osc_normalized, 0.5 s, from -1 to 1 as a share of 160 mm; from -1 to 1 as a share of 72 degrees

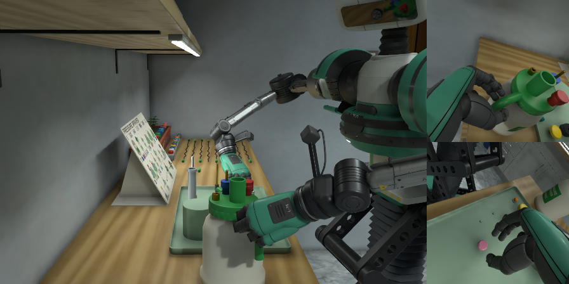R 335 -264 64, -1 -1 -100, -29 96 -1, 31, tips 15 24 125, 23 70 125, 6 70 125, -10 40 66, -21 39 60. L 419 193 180, -5 -81 -58, -98 -6 17, 21, tips 15 -29 125, 24 -65 126, 7 -65 126, -10 -41 65, -21 -39 59. Base. Camera 622 859 474, -17 -96 -20, -98 17 1

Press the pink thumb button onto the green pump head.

[-0.042, 0.008, -0.109, 0.006, -0.007, -0.005, 0.48, 0.004, 0.039, -0.006, -0.001, -0.019, -0.007, 0.000, -0.015, -0.003, 0.000, 0.000, 0.000, 0.000, 0.000, 0.000, -0.019, 0.001, 0.005, -0.008, 0.005, -0.007, 0.56, 0.000, 0.000, 0.000, 0.000, 0.000, 0.000, 0.000, 0.000, 0.000, 0.000, 0.000, 0.000, 0.000, 0.000, 0.000, 0.000, 0.000, 0.000]
